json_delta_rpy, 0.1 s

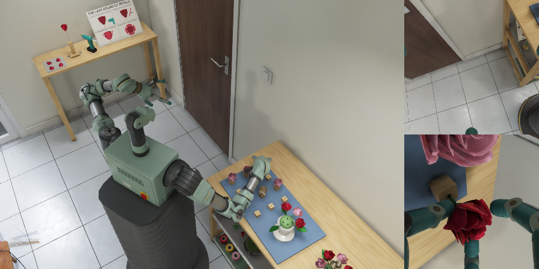R 610 -309 84, 65 27 -71, 65 27 71, 46, tips 0 -30 147, 27 16 147, -27 16 147. L 419 223 493, 65 -32 -69, -33 -94 13, 142, tips 0 82 147, 71 -41 147, -71 -41 147. Base. Camera -583 -760 1708, 54 39 -74, 56 -83 -4

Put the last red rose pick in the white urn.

{"right": {"position": {"x": -2.2, "y": -2.1, "z": 11.4}, "grip": 0.30}}
